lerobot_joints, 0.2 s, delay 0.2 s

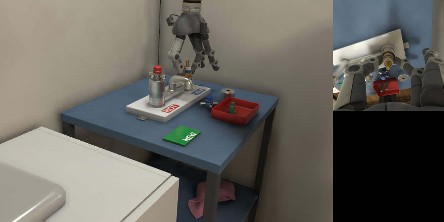R joints -9 48 -26 87 9 59 58, 676 -97 89, 0 0 -100, -17 -99 0, 26, tips 0 -27 175, 30 98 176, 0 23 178, -30 105 172. Torso joints 789. Base. Camera 51 741 369, 59 -71 -38, -75 -66 4
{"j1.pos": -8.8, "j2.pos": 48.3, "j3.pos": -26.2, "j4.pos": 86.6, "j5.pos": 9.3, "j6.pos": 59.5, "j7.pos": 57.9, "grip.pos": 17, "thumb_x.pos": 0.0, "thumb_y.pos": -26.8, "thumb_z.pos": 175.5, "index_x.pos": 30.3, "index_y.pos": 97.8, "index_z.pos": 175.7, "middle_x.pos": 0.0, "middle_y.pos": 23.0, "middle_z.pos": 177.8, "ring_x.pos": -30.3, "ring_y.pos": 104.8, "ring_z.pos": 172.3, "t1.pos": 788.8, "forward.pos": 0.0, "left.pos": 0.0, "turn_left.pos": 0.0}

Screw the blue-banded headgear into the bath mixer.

{"j1.pos": -16.8, "j2.pos": 52.2, "j3.pos": -39.0, "j4.pos": 86.7, "j5.pos": 20.4, "j6.pos": 63.9, "j7.pos": 99.6, "grip.pos": 8, "thumb_x.pos": 0.0, "thumb_y.pos": -17.2, "thumb_z.pos": 172.6, "index_x.pos": 30.3, "index_y.pos": 97.6, "index_z.pos": 175.8, "middle_x.pos": 0.0, "middle_y.pos": 8.1, "middle_z.pos": 172.9, "ring_x.pos": -30.3, "ring_y.pos": 109.0, "ring_z.pos": 169.1, "t1.pos": 788.9, "forward.pos": -0.1, "left.pos": 0.0, "turn_left.pos": 0.0}
